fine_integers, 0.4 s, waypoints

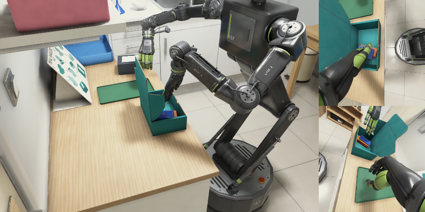R 404 -312 930, 5 7 -100, 53 85 9, 25, tips 15 27 125, 21 67 126, 4 67 125, -13 67 122, -28 69 109. L 421 68 946, -24 48 -84, -37 76 54, 28, tips 56 -104 74, 26 -141 100, 4 -153 102, -17 -145 97, -40 -123 85. Base. Camera 919 864 1589, -35 -73 -59, -89 45 -3
40392,-31194,93039,8556,29876,1337,2459,1493,2717,12455,2074,6674,12583,361,6677,12517,-1262,6703,12185,-2766,6895,10903,42111,6805,94598,6597,-28218,-8201,2830,5587,-10387,7393,2639,-14117,9998,432,-15318,10234,-1740,-14513,9717,-3981,-12307,8537,0,0,0

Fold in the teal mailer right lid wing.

41722,-34394,91766,9035,29466,2439,2456,1503,2722,12457,2069,6741,12589,359,6687,12561,-1264,6699,12188,-2754,6933,10899,42255,6741,94836,6290,-28024,-8828,2821,5592,-10384,7395,2682,-14383,9611,433,-15281,10189,-1734,-14523,9706,-3986,-12232,8603,-7,15,-2
